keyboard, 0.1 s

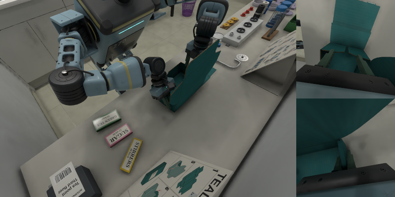R 74 569 368, 34 87 -35, -71 0 -70, 9. L 207 512 561, -5 100 -1, 70 3 -72, 69. Base. Camera 595, -4 81 58, 100 5 0

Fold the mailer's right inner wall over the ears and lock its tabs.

R> f5 x1 L> z2
